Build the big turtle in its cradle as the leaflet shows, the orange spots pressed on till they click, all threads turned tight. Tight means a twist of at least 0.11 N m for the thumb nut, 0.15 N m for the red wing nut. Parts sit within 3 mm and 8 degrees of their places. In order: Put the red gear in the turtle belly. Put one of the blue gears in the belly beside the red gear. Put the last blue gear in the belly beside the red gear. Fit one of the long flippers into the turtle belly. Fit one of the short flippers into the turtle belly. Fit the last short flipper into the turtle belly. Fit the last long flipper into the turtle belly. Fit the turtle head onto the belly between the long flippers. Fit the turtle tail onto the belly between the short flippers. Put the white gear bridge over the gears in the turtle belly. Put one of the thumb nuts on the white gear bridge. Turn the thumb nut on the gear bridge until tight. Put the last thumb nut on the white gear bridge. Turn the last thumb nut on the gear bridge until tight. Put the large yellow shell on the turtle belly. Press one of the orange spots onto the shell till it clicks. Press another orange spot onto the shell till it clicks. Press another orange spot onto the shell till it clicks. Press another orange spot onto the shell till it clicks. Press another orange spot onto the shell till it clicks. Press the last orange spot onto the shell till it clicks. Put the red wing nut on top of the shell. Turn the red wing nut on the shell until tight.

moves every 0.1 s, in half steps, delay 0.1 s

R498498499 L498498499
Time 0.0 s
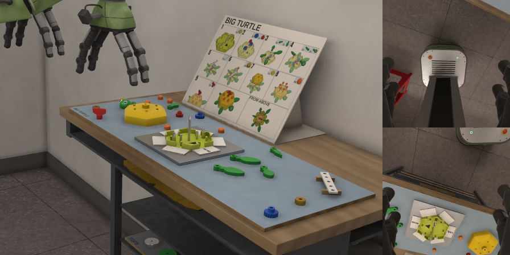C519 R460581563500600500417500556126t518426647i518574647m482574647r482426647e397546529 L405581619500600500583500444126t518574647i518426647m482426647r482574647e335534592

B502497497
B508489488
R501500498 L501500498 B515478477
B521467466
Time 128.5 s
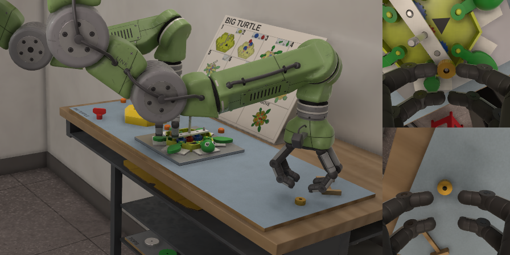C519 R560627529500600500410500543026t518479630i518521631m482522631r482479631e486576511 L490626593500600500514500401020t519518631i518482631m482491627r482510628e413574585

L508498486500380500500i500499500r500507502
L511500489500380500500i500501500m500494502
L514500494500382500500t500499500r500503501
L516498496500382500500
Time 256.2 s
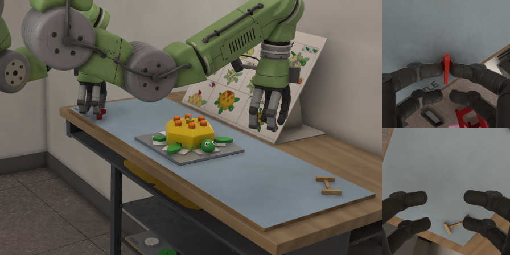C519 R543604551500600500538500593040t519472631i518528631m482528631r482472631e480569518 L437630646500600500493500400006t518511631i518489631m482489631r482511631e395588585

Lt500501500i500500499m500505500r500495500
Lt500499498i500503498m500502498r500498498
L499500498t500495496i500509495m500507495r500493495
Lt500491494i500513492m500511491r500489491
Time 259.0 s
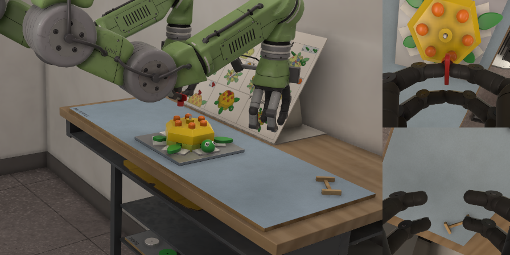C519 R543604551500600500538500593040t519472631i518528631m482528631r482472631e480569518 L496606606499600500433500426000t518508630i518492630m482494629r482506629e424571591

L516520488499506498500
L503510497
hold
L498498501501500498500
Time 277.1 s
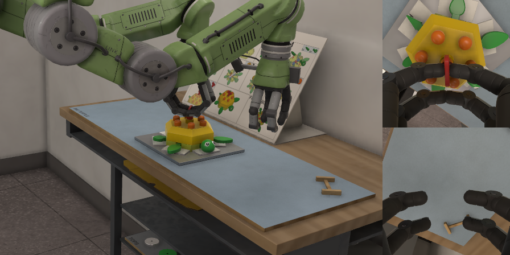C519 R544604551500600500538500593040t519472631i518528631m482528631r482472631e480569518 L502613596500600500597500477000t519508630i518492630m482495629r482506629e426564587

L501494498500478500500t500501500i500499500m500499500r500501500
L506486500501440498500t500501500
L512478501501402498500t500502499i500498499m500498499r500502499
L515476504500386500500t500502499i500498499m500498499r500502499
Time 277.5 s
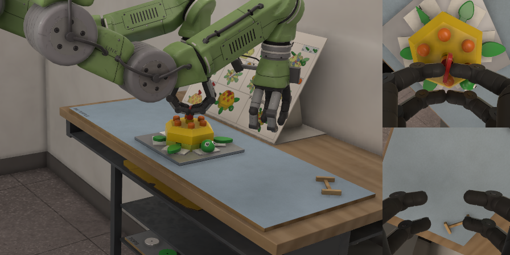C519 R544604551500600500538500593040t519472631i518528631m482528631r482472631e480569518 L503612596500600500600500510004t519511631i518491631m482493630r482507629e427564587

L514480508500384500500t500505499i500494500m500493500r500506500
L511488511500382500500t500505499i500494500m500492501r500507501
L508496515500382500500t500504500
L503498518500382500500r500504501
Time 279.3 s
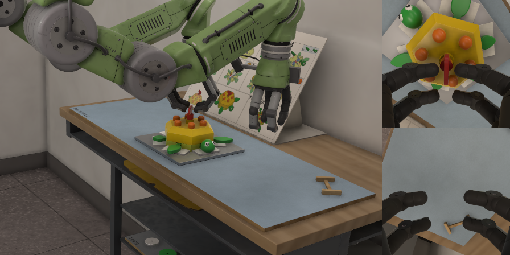C519 R543604551500600500538500593040t519472631i518528631m482528631r482472631e480569518 L503613605500600500402500518017t519516631i518484630m482484630r482516630e431575591

L498500499500506500500t500495500
L498500499500508500500t500496500i500505500m500505500r500496500e502494501
L500500500500516500500t500497500i500505500m500505500r500496500e502492501
L505498497501554498500t500497500i500505500m500505500r500496500
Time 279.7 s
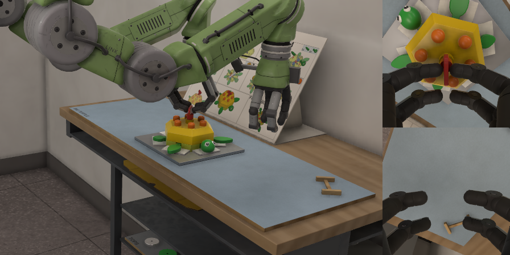C519 R543604551500600500538500593040t519472631i518528631m482528631r482472631e480569518 L504613605500600500402500521006t519511630i518488630m482489630r482512630e431574591

L510498493501596498500t500497500i500500501m500505500r500496500
L511500489500614500500t500502500m500504500r500496500
L508500486500616500500t500502500i500500499r500496500
L507500483500616500500t500497498i500507496m500504497r500496497
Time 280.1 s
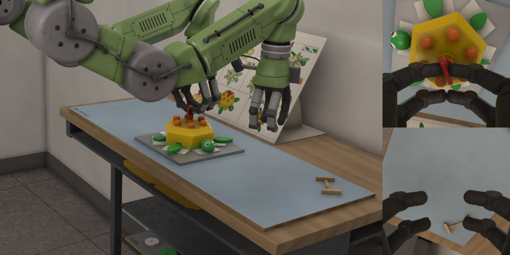C519 R544604551500600500538500593040t519472631i518528631m482528631r482472631e480569518 L506613603500600500432500573004t519509631i518489632m482494631r482508630e433572590

L503498482500616500500t500492496i500513493m500510493r500491494
L499498483501616498500t500489494i500517490m500514490r500487491
L495498482501616498500m500513491r500488492
L490498483500616500500t500490494
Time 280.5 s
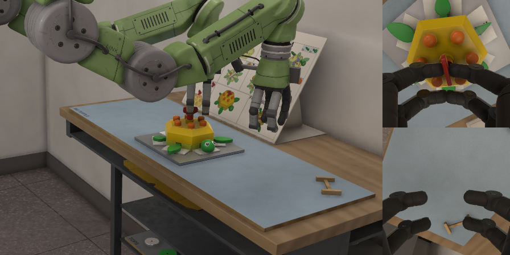C519 R544604551500600500538500593040t519472631i518528631m482528631r482472631e480569518 L507614600500600500513500599001t519508630i518491630m482495630r482507630e433569589

L487498486500616500500
L484498489500616500500r500488493
L482498491500614500500i500514491
L481498495500616500500
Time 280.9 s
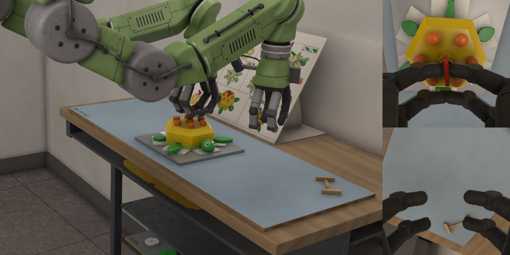C519 R544604551500600500538500593040t519472631i518528631m482528631r482472631e480569518 L505614597500600500585500553000t519508630i518492630m482495629r482506629e430566588

L480498497500608500500
L486498498500568500500
L494498500500524500500
hold
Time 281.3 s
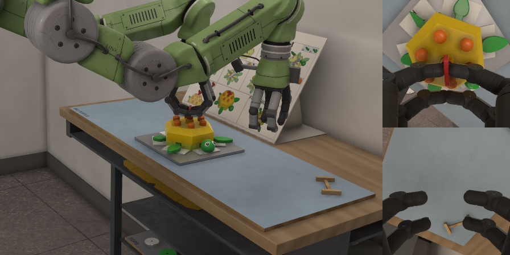C519 R543604551500600500538500593040t519472631i518528631m482528631r482472631e480569518 L502613596500600500599500484000t519508630i518492631m482495629r482506629e426564587

hold
hold
L499496498500492500500t500493496i500511494m500510495r500491495
L501494498501476498500t500498498i500504498m500504498r500497498
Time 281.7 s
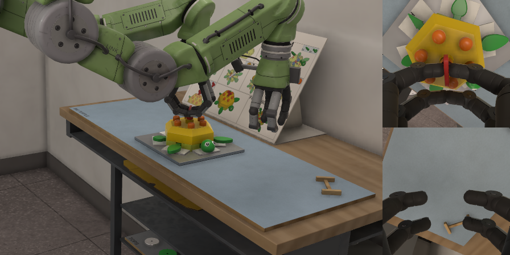C519 R544604551500600500538500593040t519472631i518528631m482528631r482472631e480569518 L502613596500600500598500482000t519508630i518492631m482495629r482506629e426564587

Re502502501 L508486500501438498500t500501500i500499500m500499500r500501500e510492503
L513476504500402500500t500502500
L515474506500386500500t500502500i500498500m500498500r500501500
L514480508500382500500t500502500i500498499m500498500r500502500
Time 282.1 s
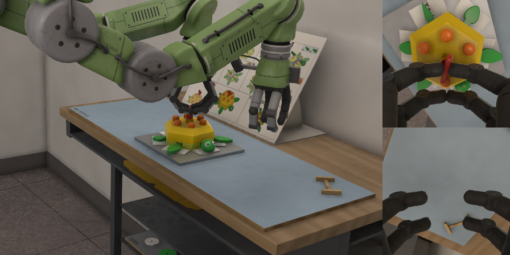C519 R543604551500600500538500593040t519472631i518528631m482528631r482472631e480569518 L504611596500600500596500526004t519509631i518490632m482494630r482508630e429563587

L509488511500382500500t500505499i500495499m500493500r500505500
L506494514500382500500i500495499m500492500r500507500
L503498518500382500500i500496500r500506501
L499498518501382498500m500495500
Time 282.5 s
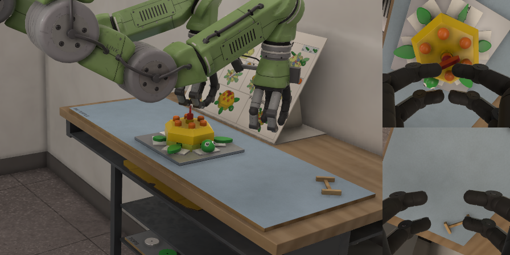C519 R544604551500600500538500593040t519472631i518528631m482528631r482472631e480569518 L507608598500600500540500592013t519515631i518486630m482489630r482512630e433565589

L495500517501382498500
L493504517500382500500
L489512516500382500500r500501500
L486518513500382500500
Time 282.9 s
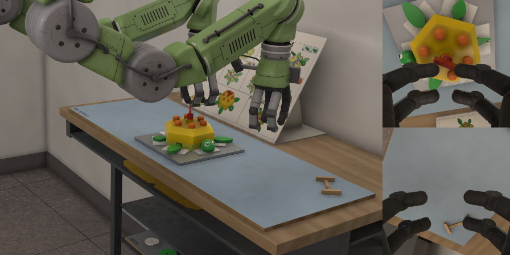C519 R543604551500600500538500593040t519472631i518528631m482528631r482472631e480569518 L507609602500600500453500588016t519516630i518484631m482484630r482515631e434569590

L483518510498382499500
L481516507500392500500
L487510503500432500500
L494502500500476500500
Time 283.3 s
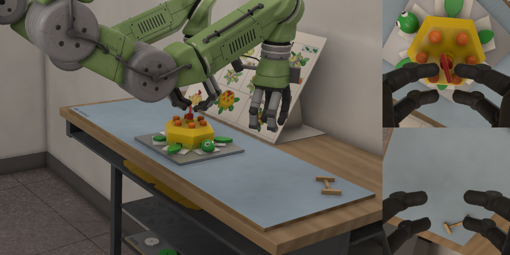C519 R543604551500600500538500593040t519472631i518528631m482528631r482472631e480569518 L503613605500600500401500515016t519516630i518484631m482484630r482516631e431576591

hold
hold
L498500499t500497500i500503500m500502500r500497500
Lt500495500i500505500m500504500r500495500
L498500499501504498500i500505500
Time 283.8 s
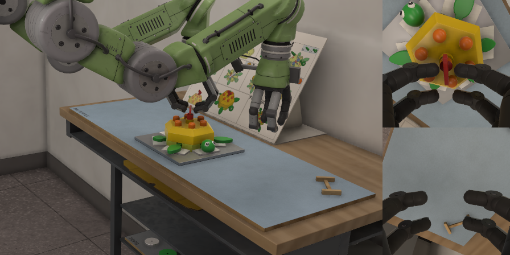C519 R544604551500600500538500593040t519472631i518528631m482528631r482472631e480569518 L503613605500600500401500511015t519516630i518484631m482484630r482516631e431576591

Lt500496500i500505500m500504500r500495500
L498500499500506500500t500497500i500505500m500504500r500495500e502492501
L500498500500518500500t500497500i500505500m500504500r500495500
L505498497500556500500t500497500i500500499m500504501r500495500
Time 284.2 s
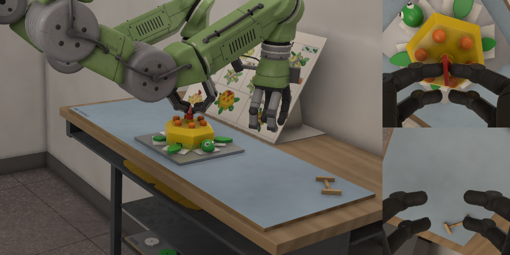C519 R543604551500600500538500593040t519472631i518528631m482528631r482472631e480569518 L503613605500600500401500514004t519510631i518490631m482489630r482510631e431575591

L510500494500594500500t500501500i500499499m500504500r500496500
L511500491500612500500m500505500
L510498486500616500500t500497498i500508497m500505497r500495497
L507498483500616500500t500488493i500519488m500515489r500484488
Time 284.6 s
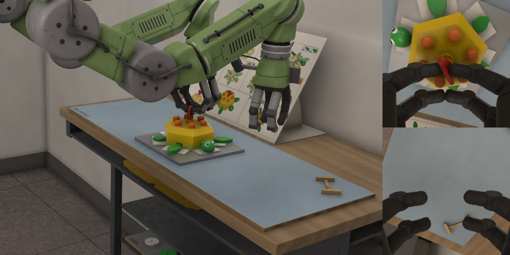C519 R543604551500600500538500593040t519472631i518528631m482528631r482472631e480569518 L506613604500600500426500568006t519510631i518488631m482492631r482506631e433573590

L503498482501616498500t500482487i500528479m500523480r500476479
L500498484501616498500t500481485i500528477m500525478r500474477
L497498482500616500500i500527478m500525480r500475479
L492498483500614500500
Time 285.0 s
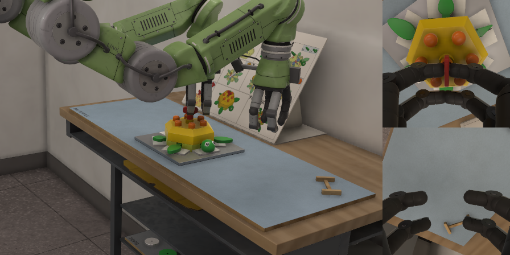C519 R543604551500600500538500593040t519472631i518528631m482528631r482472631e480569518 L507614600500600500517500599000t519508630i518492630m482494629r482504629e433569589

L487498486500614500500t499482486
L485498487500616500500
L484498489500616500500
L481498493500616500500
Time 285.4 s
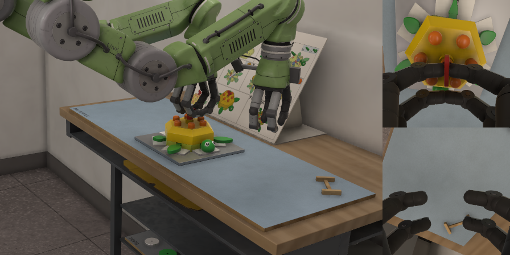C519 R544604551500600500538500593040t519472631i518528631m482528631r482472631e480569518 L505614597500600500580500560000t518508630i518492630m482494629r482504629e430567588

L480498497500616500500
L479498500500616500500
L481498503500616500500
L481498507500616500500
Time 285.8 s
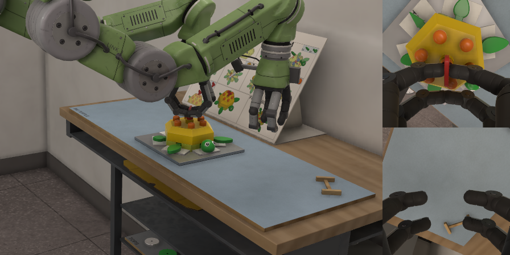C519 R544604551500600500538500593040t519472631i518528631m482528631r482472631e480569518 L502614596500600500597501476000t518508630i518492630m482494629r482504629e426565587

L485498510500616500500
L486500513500616500500
L490500514500610500500
L493500509500570500500
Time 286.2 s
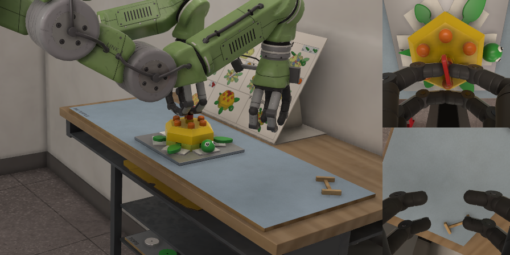C519 R543604551500600500538500593040t519472631i518528631m482528631r482472631e480569518 L499613598500600501545501411002t518509631i518491632m482494629r482504629e423561587

L495502503t500480483i500529475
L498502501500506500500
hold
Lt500484488i500524482m500520486r500480485
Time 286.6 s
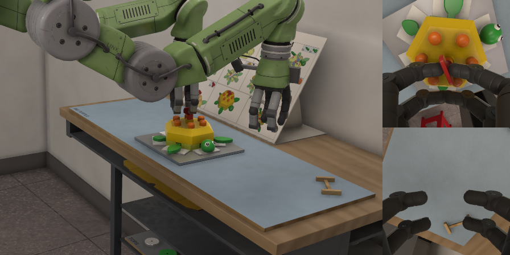C519 R543604551500600500538500593040t519472631i518528631m482528631r482472631e480569518 L498613600500600501517500401003t518509632i518490632m482494629r482504629e422560588

Lt500494496i500509495m500508496r500492496
L496500499t500501500i500500501m500500501r500500501
L496498499t500502500i500499500m500499500r500501500
L498496499t500503500i500498500m500498499r500501499
L498480499t500503500i500497500m500498499r500502499
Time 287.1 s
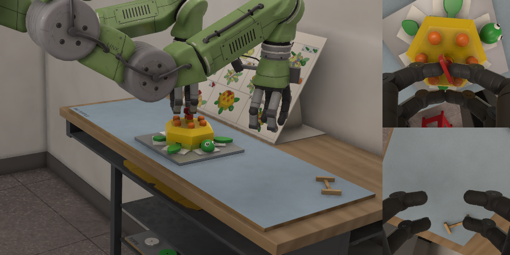C519 R544604551500600500538500593040t519472631i518528631m482528631r482472631e480569518 L498613600500600501516500401004t519510632i518490633m482493630r482506631e422560588

L495464503500498500500t500505499i500494499m500495499r500507499
L479458523500484500500t500509500i500491499m500489501r500513501
L463458550500468500500t500513500i500487498m500484501r500517501
L451472569500456500500t500513500i500487499m500485501r500516501
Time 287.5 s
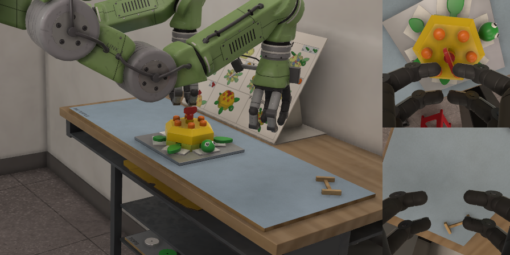C519 R544604551500600500538500593040t519472631i518528631m482528631r482472631e480569518 L496606603501600501524500403019t519518632i518483632m482485630r482514630e420557589

L444490580499448502500t500508499i500491499r500511500
L441500585499446502500m500494500
L443500586500446500500
L443500584500444500500m500499500
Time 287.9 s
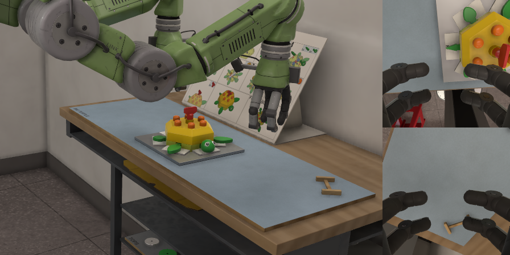C519 R543604551500600500538500593040t519472631i518528631m482528631r482472631e480569518 L484604621501600500558500419040t519528631i518472631m482473630r482527631e413558592

L443500584501444502500
L445500586501444502500
L448500583502448501500
L459500563502462501500
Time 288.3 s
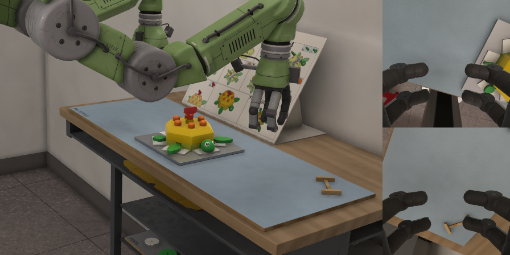C519 R543604551500600500538500593040t519472631i518528631m482528631r482472631e480569518 L474604637500600500584499445040t519528631i518472631m482472630r482528631e411559595

L474500541502474501500
L487500517
hold
hold
